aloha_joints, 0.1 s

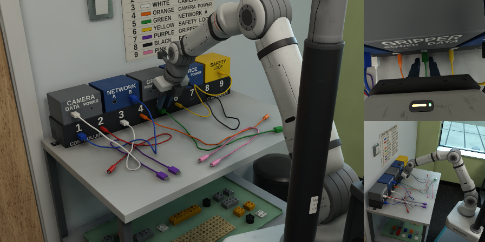R joints -16 27 93 6 31 -11, 692 193 60, 43 18 -88, 38 -93 0, 22. Torso joints 287. Camera -541 491 574, 87 -26 -42, -29 -96 -2
[-0.277, 0.480, 1.628, 0.107, 0.548, -0.187, 0.20, 0.287]

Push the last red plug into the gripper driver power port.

[-0.277, 0.393, 1.664, 0.182, 0.614, -0.338, 0.20, 0.287]
